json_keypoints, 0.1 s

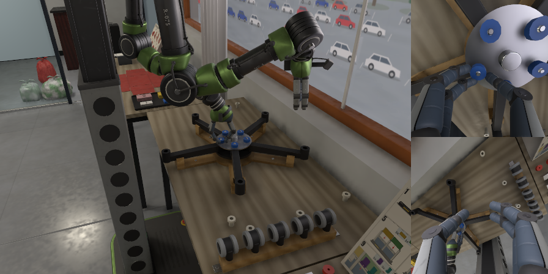R 447 -299 361, 11 1 -99, -50 -87 -6, 36, tips 0 -27 146, 12 26 147, -12 26 147. L 304 -10 97, 0 -1 -100, 89 -45 1, 18, tips 0 19 145, 12 -23 147, -12 -10 145. Base. Camera -84 -1026 740, 26 83 -50, 95 -32 -3
{"right": {"points": [433.6, -299.9, 480.1, 461.3, -274.6, 362.6, 433.3, -323.4, 359.1], "thumb": [0.0, -27.4, 145.9], "index": [11.5, 26.2, 146.8], "middle": [-11.5, 25.8, 146.9]}, "left": {"points": [304.2, -8.0, 216.8, 321.4, -18.2, 96.9, 287.3, -0.8, 96.7], "thumb": [0.0, 18.7, 144.6], "index": [11.5, -23.5, 146.7], "middle": [-11.5, -10.0, 145.4]}, "base": [0.0, 0.0, 0.000]}

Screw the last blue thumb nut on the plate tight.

{"right": {"points": [434.2, -298.6, 480.1, 461.7, -273.6, 362.6, 433.9, -322.3, 359.2], "index": [11.5, 26.1, 146.8], "middle": [-11.5, 25.7, 147.0]}, "left": {"points": [304.8, -1.0, 216.2, 326.0, -11.9, 96.2, 283.4, 10.4, 96.3], "thumb": [0.0, 24.7, 144.6], "index": [11.5, -28.5, 146.7], "middle": [-11.5, -20.6, 145.4]}, "base": [0.0, -0.1, 0.000]}
